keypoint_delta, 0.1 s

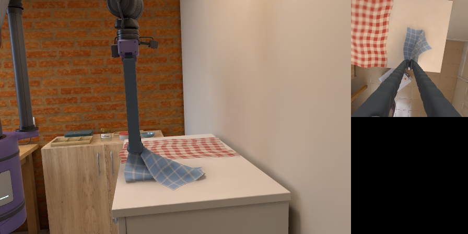R -132 199 881, 1 100 0, 11 0 -99, 2. Camera 1254, -1 14 99, 100 4 0

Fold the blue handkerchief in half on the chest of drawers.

R493515517499501497499501506
